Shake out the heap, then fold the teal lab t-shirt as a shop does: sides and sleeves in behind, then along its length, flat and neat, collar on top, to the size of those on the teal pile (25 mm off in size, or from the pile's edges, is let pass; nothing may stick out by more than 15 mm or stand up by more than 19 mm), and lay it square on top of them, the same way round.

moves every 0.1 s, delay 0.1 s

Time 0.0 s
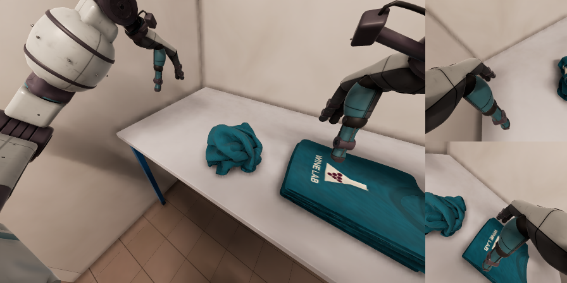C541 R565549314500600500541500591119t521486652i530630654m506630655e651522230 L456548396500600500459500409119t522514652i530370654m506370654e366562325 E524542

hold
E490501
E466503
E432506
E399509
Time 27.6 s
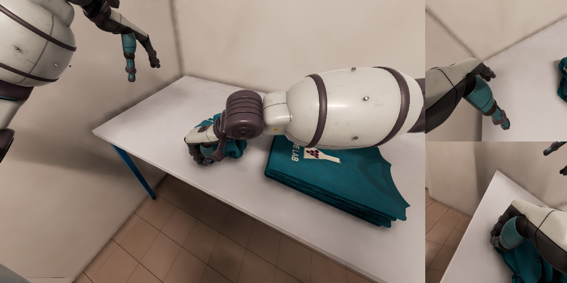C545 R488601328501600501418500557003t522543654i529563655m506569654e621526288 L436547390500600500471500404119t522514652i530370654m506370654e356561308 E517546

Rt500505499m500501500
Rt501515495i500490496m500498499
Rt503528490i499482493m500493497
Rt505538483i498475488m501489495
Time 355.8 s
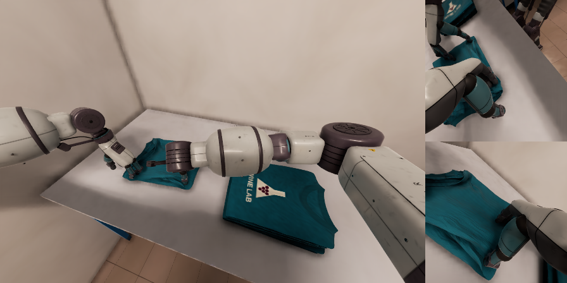C542 R470634350500600502503498600109t522493652i529616657m506629654e585568317 L399630345465593508409464519067t521485653i530398655m506398655e331546263 E509543

Ri500501500 Li500502499
Ri500499501
Rm500500501
Ri500499500
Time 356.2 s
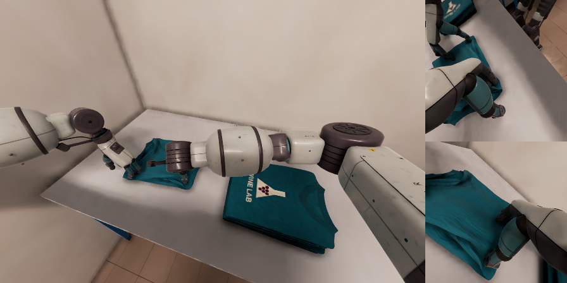C542 R470634350500600502503498600110t522493652i530618656m506629654e585568317 L399630345465593508409464519066t521485653i530400654m506399654e331546263 E509543

Ri500501499 L499503501499500501500
Rt498500500m499500500
hold
Ri499499500m499500499 Li500500501
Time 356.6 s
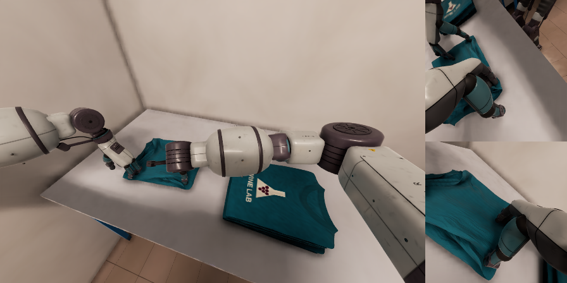C542 R470634350500600502503498600110t522493652i530618656m506628655e585568317 L399630345464593508409464519066t521485653i530400654m506399654e331546263 E509543

Ri499500500
Rt499501500i499499500 Lm500500501
Ri500499501
Ri500498501 Li500499500
Rt499500500i500497501 L499503500
Ri500498500
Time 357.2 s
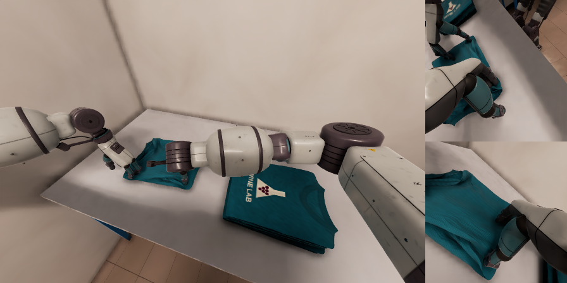C542 R470634350500600502502498600109t523493652i529616657m506628654e585568317 L399630345465593508409464519066t521485653i530399655m506399655e331546263 E509543

Ri500499500 Lm500499500
Ri500501500 Li499499500
hold
Rt499500500
hold
Ri500501499
Rt500501500i500502499
Rm500500501 Li501500500
Ri500501500
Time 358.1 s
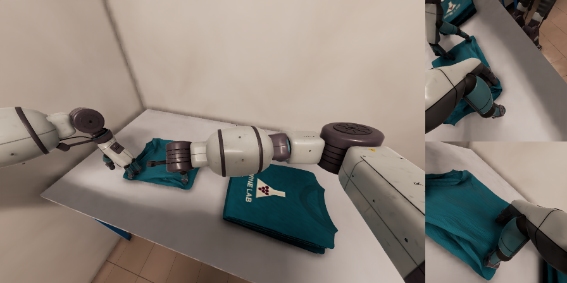C542 R470634350500600502502498600109t523493652i529617656m506628654e585568317 L398630345464593508409464519066t521485653i529399655m506399654e331546263 E509543

Rt500500501i500499501
Rt500500501 Li500500499
Rt500501500i501499500
Rt500500499i501500500
Rt500501500i500502500 Lm500499501
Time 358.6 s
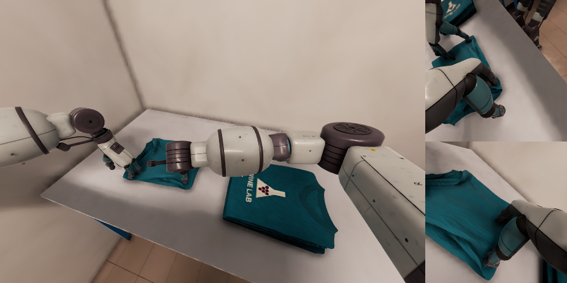C542 R470634350500600502502498600109t524493652i529616657m506628655e585568317 L398630345464593508409464519066t521485653i530399654m506399654e331546263 E509543

Rt500501500
Rt500501500i500501499 Li500500501
Ri500502499m499500499
Ri500504498
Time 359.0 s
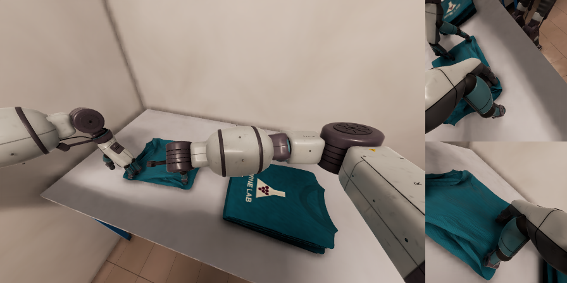C542 R470634350500600502502498600110t524493652i530618657m506628655e585568317 L398630345464593508409464519066t521485653i530399654m506399654e331546263 E509543

hold
hold
Ri500499501
Rt501500501
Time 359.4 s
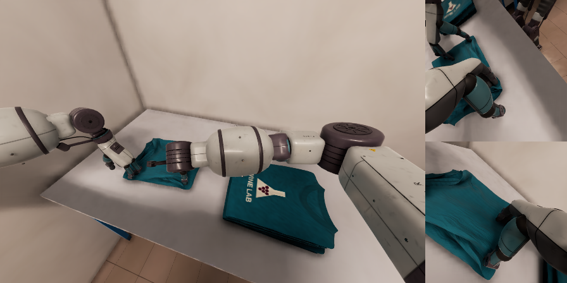C542 R470634350500600502502498600112t524493651i530621655m506628654e585568317 L398630345464593508409464519066t521485653i530399655m506399654e331546263 E509543

Ri500497501
Lm501499501
Rm499500501
hold
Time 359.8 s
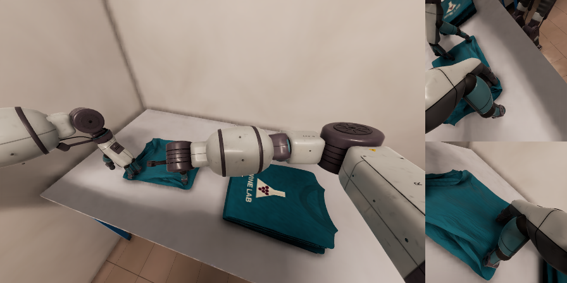C542 R470634350500600501502499600110t524493652i530619656m506628654e585568317 L398630345464593508409464519066t521485653i530399655m506399655e331546263 E509543

Rt499500500
Ri500499500
hold
Rm499501500 Lm500499500
L500501501500500500500
Ri500499500 L499501500500500501500i500499499
L498501500
L498501500499500502500
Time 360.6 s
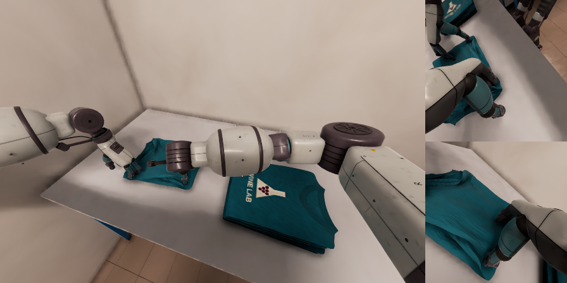C542 R470634350500600502502498600110t524493652i530618656m506628655e585568317 L398630345464593508409464519067t521485653i530398654m506398654e331546263 E509543

Ri500498501 L498500501m499500501
L498499501i500501501
L498499501
L498500500500499501500m500501500
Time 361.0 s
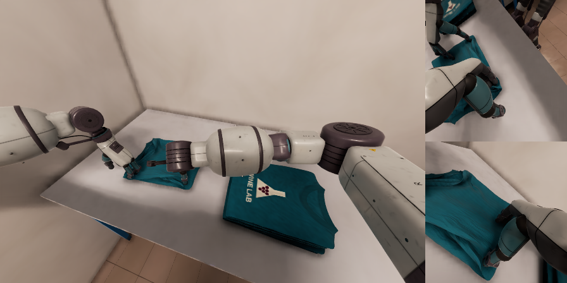C542 R470634350500600502502498600110t524493652i530617657m506628655e585568317 L398629345463593507409463519067t521485653i530398654m505397655e331546263 E509543

hold
Ri500500499
Ri500501499m500501499
Ri500502499 Lm500501499
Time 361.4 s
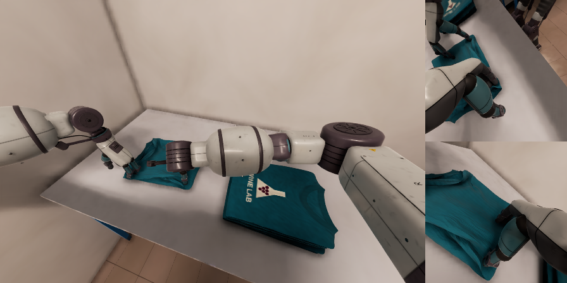C542 R470634350500600502502498600109t524493652i530617656m506628655e585568317 L397629345463593507409462518067t521485653i530399655m505398655e331546263 E509543

Ri500500501 L500500501
Ri500500501m500501500 Lm501501499
R501503500i500499500
L498501501
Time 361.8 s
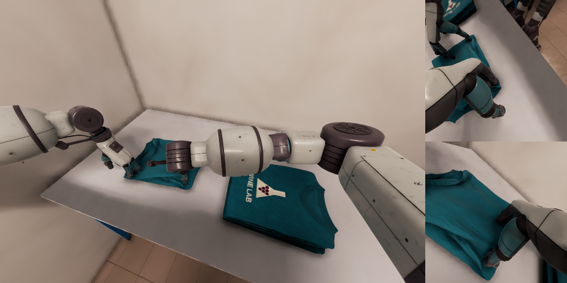C542 R470634350500600501502499600110t524493652i530618657m506629654e585568317 L397629345463593507409462518066t521485653i530399655m506399654e331546263 E509543

R500504500i500501499 L494501502
Ri500502500 L490500503m500501501
Rt499501500i500501500 L486499504
L483499504500501500500
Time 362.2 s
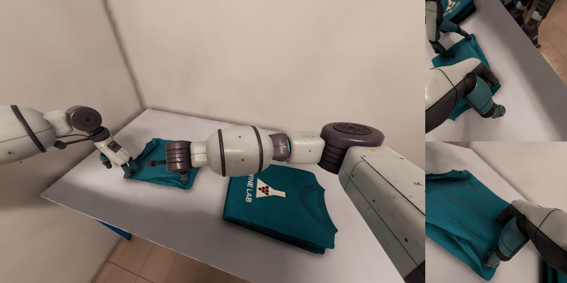C542 R470634350500600501502499600111t524492652i530619656m506629654e585568317 L395628346463593507409462518066t521485653i530399655m506399654e330546262 E509543

L482499505m499500500
Rm499500501 L485494506
L490486506500500500500
L495482506
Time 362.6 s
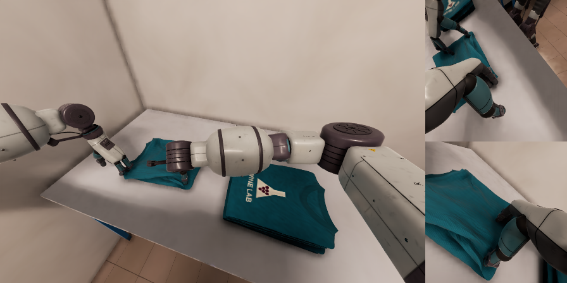C542 R470634350500600501502499600111t523493652i529619656m506629654e585568317 L388626348463593507409462519066t521485653i530399655m505399655e330545260 E509543

Ri500499500 L497482506
L503486507
L511491508
L517495509
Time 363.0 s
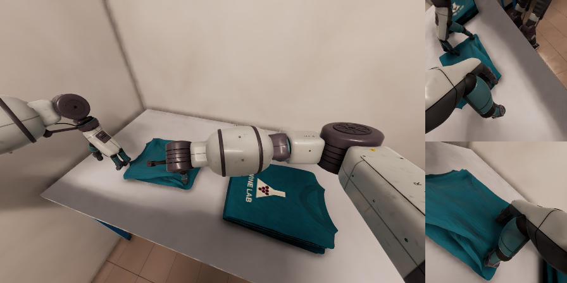C542 R470634350500600502502498600110t523493652i529618656m505629655e585568317 L388620350463593507409463519066t521485653i530399655m505399655e330544260 E509543

L518496510
Ri500499501 L518496510
Ri500498501 L517495509
Rm500500499 L518495509
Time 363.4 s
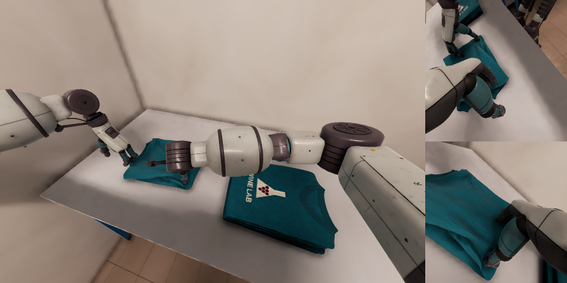C543 R470634350500600502502498600110t523493652i529618657m505629655e585568317 L395618354463593507409462519066t521485653i530399655m505399655e332546266 E509543

Ri500499500 L518496509
Rt501500500i500500499 L518496509e507498516
Ri500502499 L518496509e506498514
L517495509
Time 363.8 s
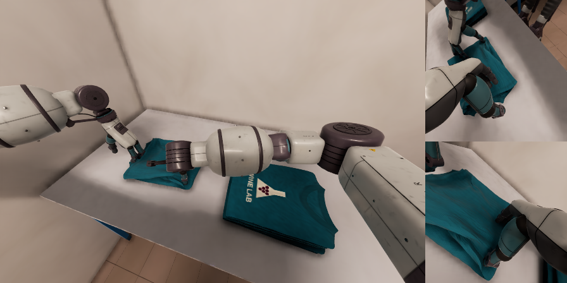C543 R470634350500600501502499600110t523493652i529617656m506629654e585568317 L403615357463593507409462519066t521485653i530399655m505399655e335546273 E509543

Ri500501500 L516497507
L512497506
Rm501499501 L509498505
Ri500499500 L505499503
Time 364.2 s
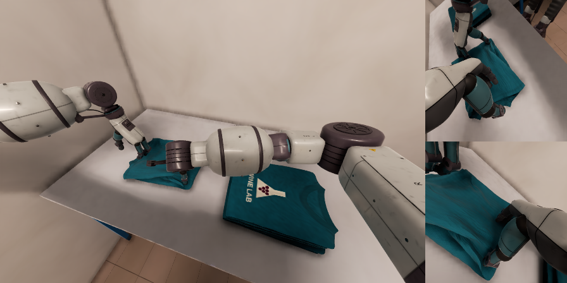C543 R470634350500600501502499600111t524493652i529618656m506629654e585568317 L409614360463593507409462519066t521485653i530399655m505399655e338547278 E509543

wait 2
Ri500499500
Ri500498501
Ri500498501m499500500
hold
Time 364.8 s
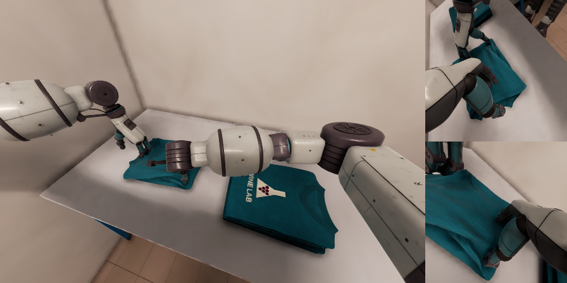C542 R470634350500600501502499600110t524493652i529617656m506628655e585568317 L410614360463593507409462519066t521485653i530399655m505399655e338547279 E509543

Ri500499500
hold
Ri500501500
Rt501501500
Ri500501500
Ri500501499
Rt501500500i500502499
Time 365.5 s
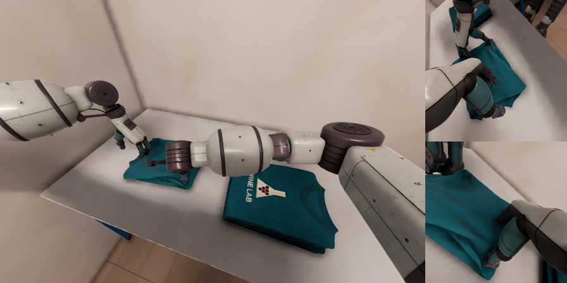C542 R470634350500600501502499600110t524493652i529617657m506628654e585568317 L410614360463593507409462519066t521485653i530399655m505399655e338547279 E509543

Ri500503499
Rm500499500
Ri500501500
Ri500499500
Rt502500500
hold
Ri500498501
Ri500497501
Ri500498501
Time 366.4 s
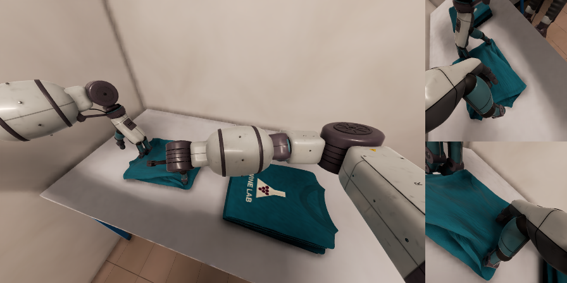C542 R470634350500600501502499600111t524492652i529618656m506628654e585568317 L410614360463593507409462519066t521485653i530399655m505399655e338547279 E509543

hold
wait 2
Ri501501499
Ri501502499
hold
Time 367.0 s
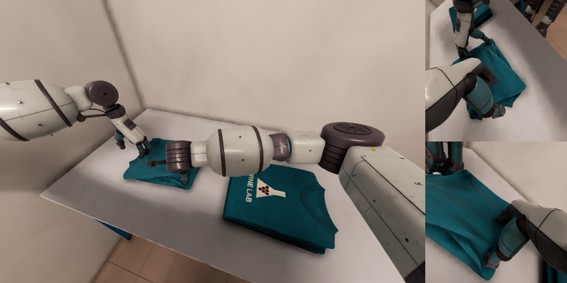C542 R470634350500600502502498600110t525492652i530617657m506628654e585567317 L410614360463593507409462519066t521485653i530399655m505399655e338547279 E509543

Ri500502500
Ri500501500
Ri500499500
Rm500500501
hold
Ri499499500
Ri499498501
hold
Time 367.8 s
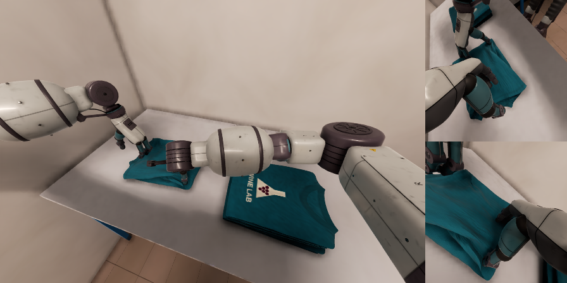C542 R470634350500600502502498600111t525492652i530618656m506628655e585567317 L410614360463593507409462519066t521485653i530399655m505399655e338547279 E509543

Rm500500499
hold
hold
Ri500501499
hold
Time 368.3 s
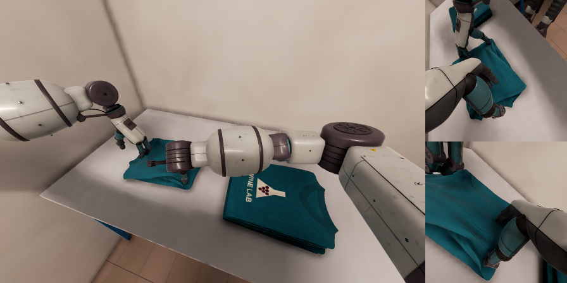C542 R470634350500600502502498600110t524492652i529617657m506628654e585567317 L410614360463593507409462519066t521485653i530399655m505399655e338547279 E509543

Ri500502499
Ri500501500
Ri500499501
Rm499500501
hold
